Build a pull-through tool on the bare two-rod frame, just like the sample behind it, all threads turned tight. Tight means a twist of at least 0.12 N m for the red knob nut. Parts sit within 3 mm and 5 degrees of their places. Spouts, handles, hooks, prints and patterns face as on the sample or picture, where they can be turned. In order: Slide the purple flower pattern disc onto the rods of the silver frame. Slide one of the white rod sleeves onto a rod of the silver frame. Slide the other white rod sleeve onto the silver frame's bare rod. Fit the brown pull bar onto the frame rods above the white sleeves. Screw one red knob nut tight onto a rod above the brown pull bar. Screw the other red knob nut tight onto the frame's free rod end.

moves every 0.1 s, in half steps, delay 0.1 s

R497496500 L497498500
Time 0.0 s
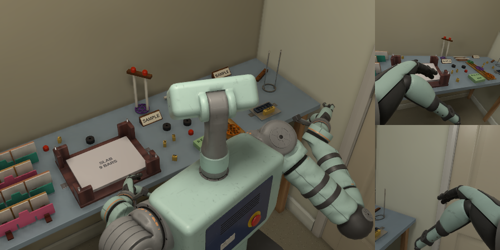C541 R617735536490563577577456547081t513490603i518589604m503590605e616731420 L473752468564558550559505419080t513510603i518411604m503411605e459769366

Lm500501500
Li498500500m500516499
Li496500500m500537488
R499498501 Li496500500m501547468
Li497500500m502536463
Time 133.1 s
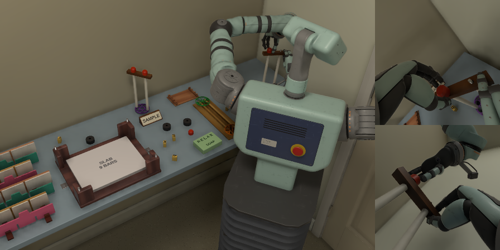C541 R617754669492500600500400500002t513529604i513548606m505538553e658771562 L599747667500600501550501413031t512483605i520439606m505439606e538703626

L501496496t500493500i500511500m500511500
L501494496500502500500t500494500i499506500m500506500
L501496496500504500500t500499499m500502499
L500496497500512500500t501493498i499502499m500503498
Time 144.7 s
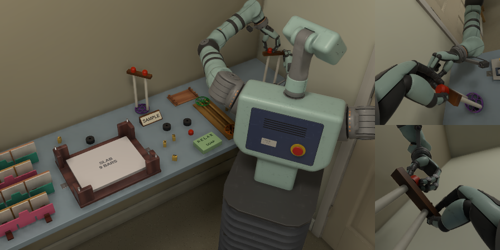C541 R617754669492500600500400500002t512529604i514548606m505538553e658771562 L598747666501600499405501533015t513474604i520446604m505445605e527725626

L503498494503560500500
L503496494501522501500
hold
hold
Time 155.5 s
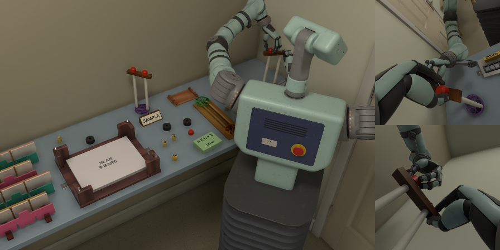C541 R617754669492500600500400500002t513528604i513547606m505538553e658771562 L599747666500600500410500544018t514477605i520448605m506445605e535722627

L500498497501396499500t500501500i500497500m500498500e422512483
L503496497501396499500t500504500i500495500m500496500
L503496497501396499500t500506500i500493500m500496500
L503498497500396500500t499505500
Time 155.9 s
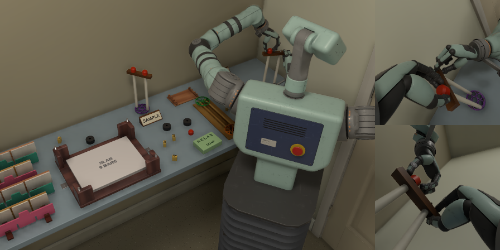C541 R616754669492500600500400500002t513528604i513547606m505538553e658771562 L599748666499600500406500467024t514480605i520443605m506441605e518723624

L503498497499396499500t499502500
L503496497500396497500i500499501
L501496499501396499500
L501496499500396500500
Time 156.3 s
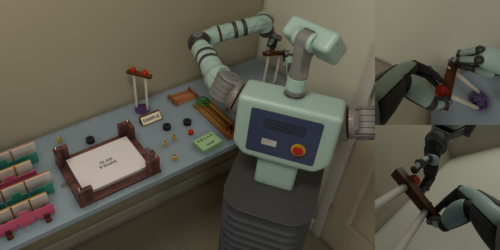C541 R617754669492500600500400500002t513528604i513547606m505538553e658771562 L599748666500600500457500410031t513483605i520439605m506439605e517715624

L503496497499394501500
L503496497500394503500
L501494499501402501500
L500494497501438501500
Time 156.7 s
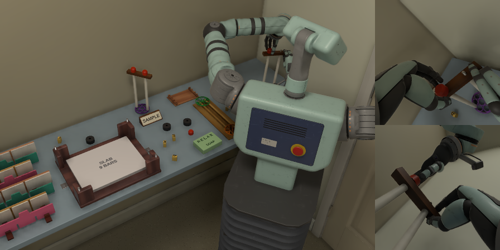C541 R617754669492500600500400500002t513528604i513547606m505538553e658771562 L599748666500600500533500406031t513483605i520439606m506439605e532705626

hold
hold
hold
hold
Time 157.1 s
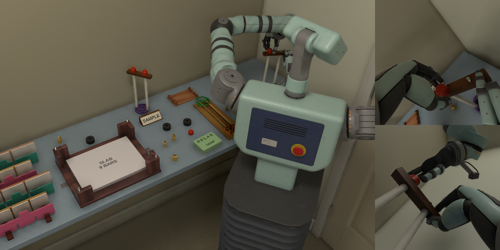C541 R617754669492500600500400500002t513528604i513547606m505538553e658771562 L599747666500600500550501413031t513483605i520439606m506439605e538701626

hold
hold
hold
L499498499
hold
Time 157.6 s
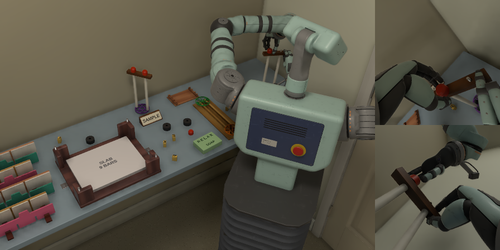C541 R617754669492500600500400500002t513528604i513547606m505538553e658771562 L599748666500600500549500413031t513483605i520439606m506439605e538701626

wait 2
Lt500494500i500507500m500506500
L501496499500502500500t500488500i500511500m500511500
Lt500495499i500503499m500502499
L501496499500502500500t500499500i500503500m500501500
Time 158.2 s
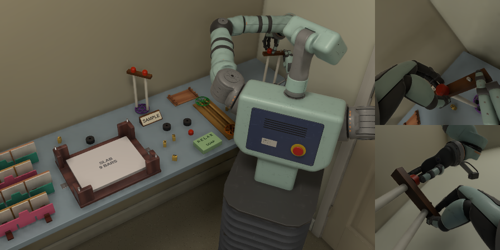C541 R617754669492500600500400500002t513528604i513547606m505538553e658771562 L599748666500600500549500413021t513478605i520444606m506444605e538701626

L501496499500504500500t500497499i500504499m499503499
L501496499500512500500t501491498i499507499m499507499
L500498497500546500500t501485496i499508498m499508498
L501498496500582500500t501485496
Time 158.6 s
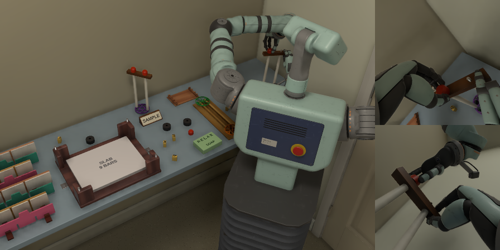C541 R617754669492500600500400500002t513528604i513547606m505538553e658771562 L599747667500600500545500411017t513476605i520448606m505446605e537702626

L499498496500600500500i499507498
L499498499501604499500
L499498499500604497500m500507497
L501498499500606500500
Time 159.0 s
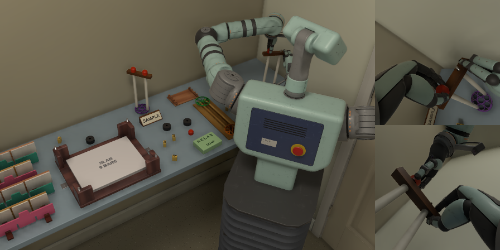C541 R616754669492500600500400500002t513528604i513547606m505538553e658771562 L599748666499600500478500403015t513475605i520448606m505446605e522712625

L501498499500606500500
L501498499499604499500e496542499
L501498499499604499500
L503498497499604499500
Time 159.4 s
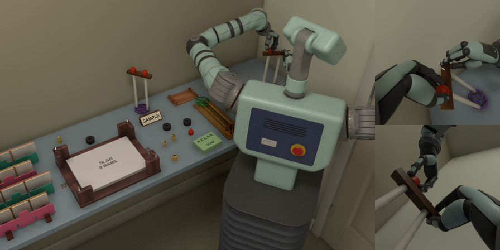C541 R617754669492500600500400500002t513528604i513547606m505538553e658771562 L599748666499600500415499447015t513475605i520448606m505447605e515721623

L503498497500604497500
L503498497501604499500
L503498497500606500500
L503498497501598501500
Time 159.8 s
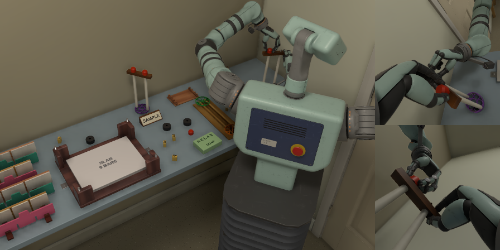C541 R617754669492500600500400500002t513528604i513547606m505538553e658771562 L599748667501600500403501523015t513475605i520448606m505447605e526724626

L504498496503562500500t499486496
L503498497501522501500
L500498497
hold
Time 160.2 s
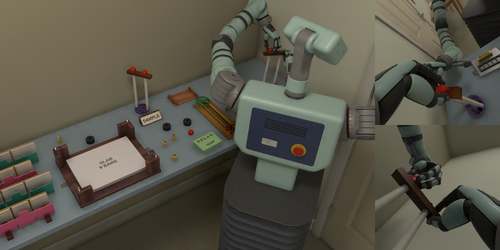C541 R617754669492500600500400500002t513528604i513547606m505538553e658771562 L599748667502600500424501565015t513475605i520448606m505447605e541720627

hold
L503498497501496501500t499492498i499504499m500504499
L503498497501488501500t500499500i500501500m500501500
L501498496500452503500t500501500i500499500m500499500
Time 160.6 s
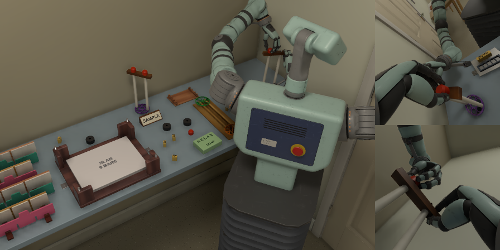C541 R617754669492500600500400500002t513528604i513547606m505538553e658771562 L599748667501600500423501564015t513476605i520448606m505447605e541720627

L500498497500414503500t500501500i500498500m500498500
L497498497500398500500t500501500i500497500m500497500
L500498497501396499500t500502500i500497500m500497500
L501498496501396499500t500506499i500491499m500494499
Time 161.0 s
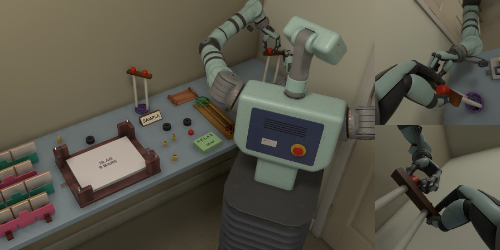C541 R617754669492500600500400500002t513528604i513547606m505538553e658771562 L599748667500600500401500516020t513478605i520446606m505444606e525724626

L503496497501396499500t500507499
L503496497499396499500t500504500i500495500m500497500
L503496497499396499500t500501500e504470501
L503496497500396500500t500499500
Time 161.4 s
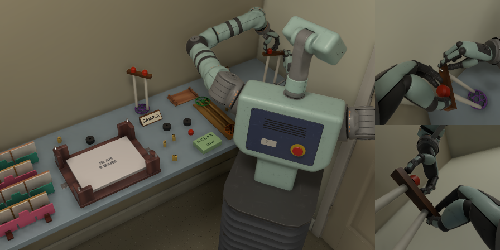C541 R617754669492500600500400500002t513528604i513547606m505538553e658771562 L599748666500600500419500441032t512484604i520438605m505439605e515719623

L501496499500394500500
L501496499500394500500t500499500
L501496499501394501500
L503496497501394501500
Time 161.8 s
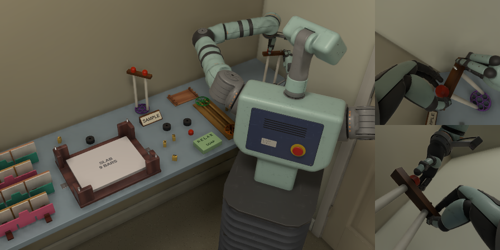C541 R617754669492500600500400500002t513528604i513547606m505538553e658771562 L599748666500600499485499401032t512483604i520439605m505439605e523711625

L500496497501402501500
L500494497500440503500
L500494497500478503500
hold
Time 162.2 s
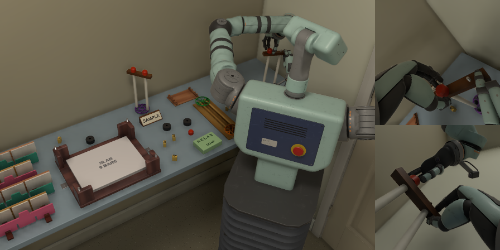C541 R617754669492500600500400500002t513528604i513547606m505538553e658771562 L599748667500600500548500412031t513483604i520439605m505439605e538701626

hold
hold
hold
L503498497500502500500t500497500i500503500m500503500
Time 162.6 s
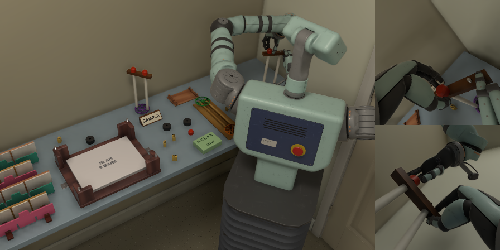C541 R616754669492500600500400500002t513528604i513547606m505538553e658771562 L599748667500600500550501413031t513483604i520439605m505439605e539701626

Lt500492500i500509500m500509500
L499496499500502500500i500507500m500506500
L499496499500502500500t500495499i499503499m500503499
L500496497500504500500t501493498i499502499m500503498
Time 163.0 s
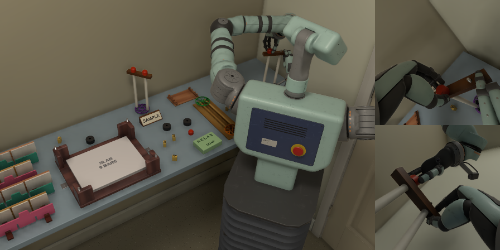C541 R617754669492500600500400500002t513528604i513547606m505538553e658771562 L599748667500600500549500413019t513477605i520446606m505445606e538701626

L500496497500512500500
L500496497500546500500
L500496497500584500500t500493498i500504499m500505498
L497496497500600500500t499492498i500505499m500506498
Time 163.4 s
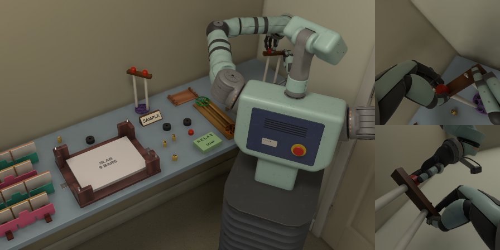C541 R617754669492500600500400500002t513528604i513547606m505538553e658771562 L599748666499600500526500403017t514475604i520446605m505445605e534704626

L497496497501604499500t499491498
L499496499500606497500t499490498i499505499m500506498
L501496499500606500500t499490497
L501496499500604500500t499489497i499506499m500507498
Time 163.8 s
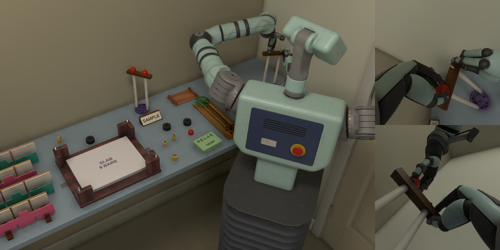C541 R616754669492500600500400500002t513528604i513547606m505538553e658771562 L599748666499600500450500413016t514474604i520447605m505445605e518715624

L501496499500604497500m500508498
L501496499500604497500
L501498499500604500500
L501498499500604500500
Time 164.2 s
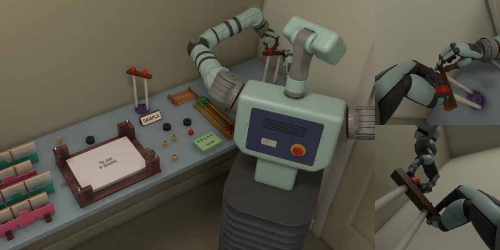C541 R616754669492500600500400500002t513528604i513547606m505538553e658771562 L599748667500600500403500474015t514475604i520447605m505446606e516722624

L503498497500604500500
L503498497500606500500
L503498497500598500500
L504498496503560500500
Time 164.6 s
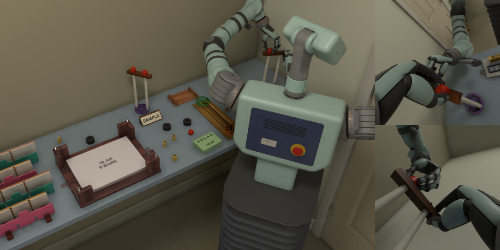C541 R617754669492500600500400500002t513528604i513547606m505538553e658771562 L599748667501600499413501550015t514475604i520448605m505446606e532722627

L501498496501522501500
L499498496
hold
hold
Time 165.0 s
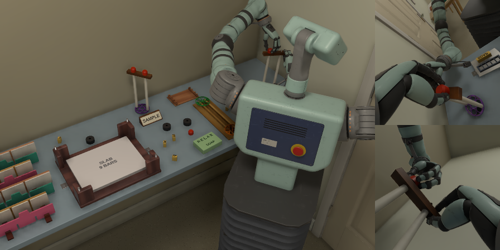C541 R617754669492500600500400500002t513528604i513547606m505538553e658771562 L599748667501600499424501565015t514475604i520448605m505446606e541720627

L503498497501496501500t499494498i500502499m500503498
L503498497501488501500t500499500i500501500m500501500
L500498497500454500500t500501500i500499500m500499500
L500498497500418500500t500501500i500498500m500498500
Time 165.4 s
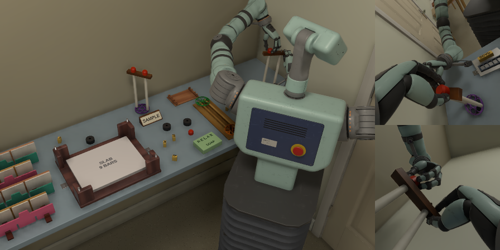C541 R617754669492500600500400500002t513528604i513547606m505538553e658771562 L599748667500600500418500558017t514477604i520448605m505446606e540720627

L499498499500400500500t500501500i500497500m500497500
L499498499501396499500t500502500i500496500m500497500
L500496497501398499500t500506500i499492500m500494500
L503496494500400500500t500506500i500494500e458482488
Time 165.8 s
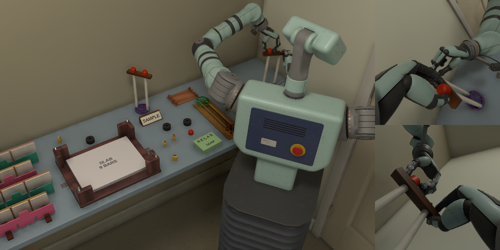C541 R616754669492500600499400500002t513528604i513547606m505538553e658771562 L599748667500600500401500487023t513479604i520444605m505442606e521723625

L504496496500400500500t500503500i500496500m500497500
L503496497501398499500
L501496499500398497500
L501496499500398497500
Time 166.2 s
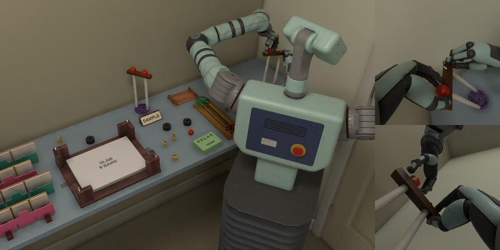C541 R617754669492500600500400500002t513528604i513547606m505538553e658771562 L599748666499600500437500422031t513483604i520439605m505439606e515717623

L501496499500398500500
L501496499500396500500
L501496499501396501500
L503496497500404503500
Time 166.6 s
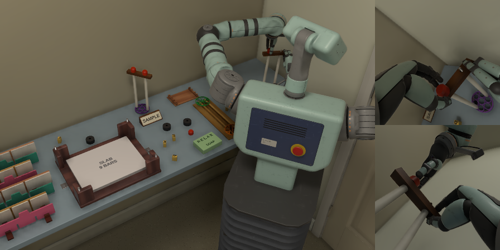C541 R617754669492500600500400500002t513528604i513547606m505538553e658771562 L599748667501600500509500400031t513483604i520439605m505439606e525708626

L503494497500440503500
hold
L497496497500496500500
L497498497
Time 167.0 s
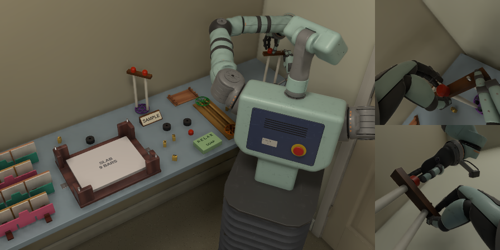C541 R617754669492500600500400500002t513528604i513547606m505538553e658771562 L599747667499600501544501410031t513483604i520439605m505439606e537702626

hold
hold
L504500499t500496500i500503500m500504500
L504502499t500494500i500505500m500506500
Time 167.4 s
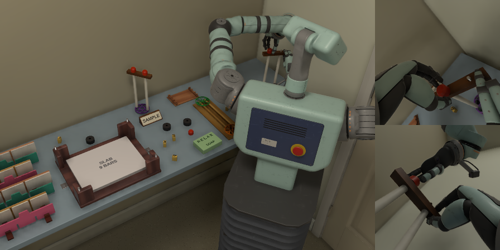C541 R617754669492500600500400500002t513528604i513547606m505538553e658771562 L599748667500600501544501410031t513483604i520439605m505439606e537702626

Li500505500
Lt500495500i500505500m500506500
L501496499500502500500t499496500i500505500
L501496499500508500500t499499500i500504500m500501499
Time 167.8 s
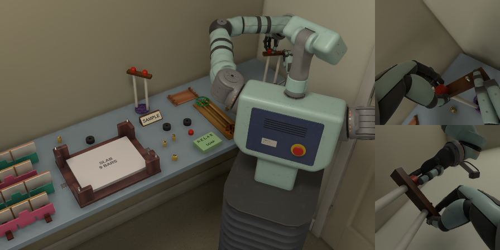C541 R617754669492500600500400500002t513528604i513547606m505538553e658771562 L599748667499600500544501410019t513477605i520445605m505445606e537702626

L500498497500532500500t501486496i499506498m500508496
L500498497500558500500t503473488i498511495m499514493
L499496499500568500500t504468484i498514494m499517492
L499496499500570500500t503471486
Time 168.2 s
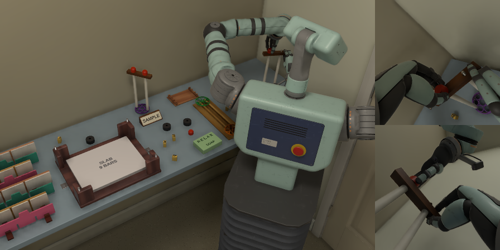C541 R617754669492500600500400500002t513528604i513547606m505538553e658771562 L600748667499600500515500401013t514473604i520448604m505446605e532706626

L500496497501570499500t502469485i497516494m499519491
L500496497501570499500t501473487i497514495m499518492
L500496497500570500500t500479491i498510496m501514494
L501496499500566500500t499480492i499510496m503511495
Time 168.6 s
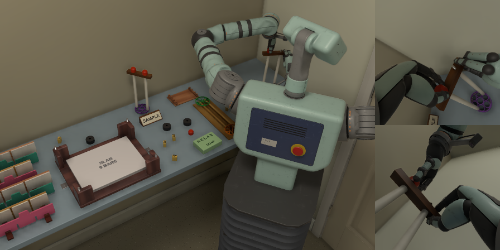C541 R617754669492500600500400500002t513528604i513547606m505538553e658771562 L599748667500600501463501407012t516473604i519448605m503447605e520713625

L501496499500540500500t498483494i499508497m501510496
L501496499500514500500t497487496i499505499m500507497
L503496497t497488496i499504499
Lt497489497i499503499
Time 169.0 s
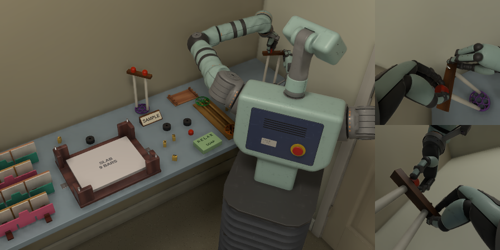C541 R617754669492500600500400500002t513528604i513547606m505538553e658771562 L599748667500600501441501419014t514475604i520449605m506446605e516716624

hold
Lt499487496i499504499m499508497
Lt500493498i500502499m500504498
L500496497500496500500t501500500i501500500m501500500
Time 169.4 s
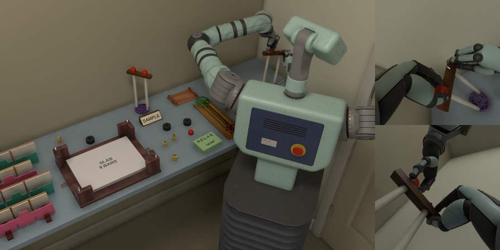C541 R617754669492500600500400500002t513528604i513547606m505538553e658771562 L599748667500600501441501419015t513475604i519448605m505446606e516716624

L500496497500474500500t500501500i500499500m500499500
L503498497500440500500t500502500i500498500m500499500
L503498497500416500500t500502500i499497500m500498500
L503496497500408500500t501502500i500497500m500497500
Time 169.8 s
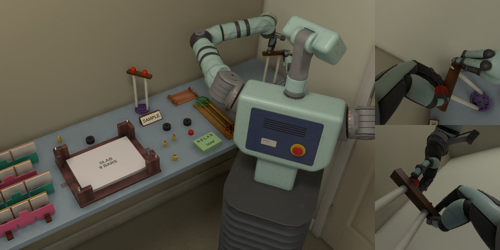C541 R616754669492500600500400500002t513528604i513547606m505538553e658771562 L599748667500600500469500405019t513477604i520447605m506444606e519714624

L503496497500406503500t501506499i500494500m500494499
L503496497500406503500t500505500i500494500m499496499
L500494497501428501500
L500494497501466501500t499501500
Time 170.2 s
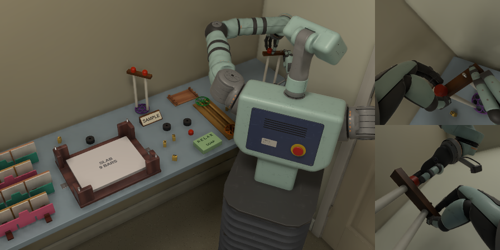C541 R617754669492500600500400500002t513528604i513547606m505538553e658771562 L600748667500600500536500407030t513482604i520441605m506439605e533705626

L499496499501490501500
hold
hold
hold
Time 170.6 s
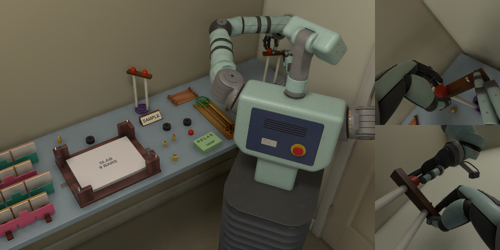C541 R616754669492500600500400500002t513528604i513547606m505538553e658771562 L599748667500600500544501410031t513483604i520439605m505439605e537702626

hold
Lt500495500i500504500m500504500
L501498499i500509500m500510500
Li500504500m500504500
Lt500497500i500504500m500505500
L500498497500502500500t500497500i500503500m500498500
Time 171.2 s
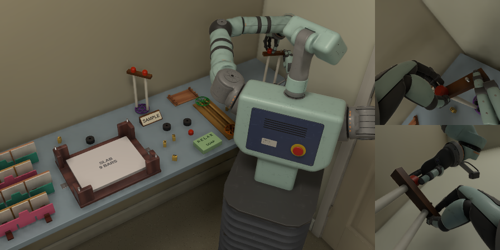C541 R617754669492500600500400500002t513528604i513547606m505538553e658771562 L600748667500600500544501410021t513478604i520445605m505445605e538702626

L500498497500508500500
L500496497500532500500t501494499m500504499
L500496497500558500500t502479493i499508497m500512496
L499498499500568500500t504469485i498514494m499518492
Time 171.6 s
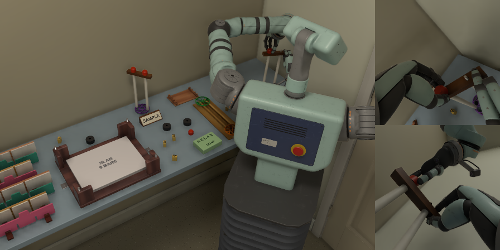C541 R617754669492500600500400500002t513528604i513547606m505538553e658771562 L600748667499600500534500406018t513476604i520448605m505444605e535704626

L499496499500570500500t503466482i498516493m499518491
L499496499501570499500m499518491
L500496497501572499500t502467482i497517492m500520490
L500496497500572500500t501471485i496513494
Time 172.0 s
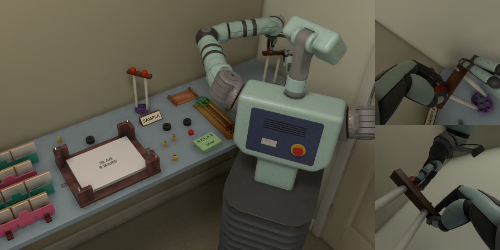C541 R616754669492500600500400500002t513528604i513547606m505538553e658771562 L599748667500600501482501402009t516471603i521451604m503446605e523712625

L501496499499564499500t499475488i497511496m502518492
L501496499499540499500t498479490i497508497m500516493
Lt497483493i498506498m499514494
Lt496490496i498502499m500511496
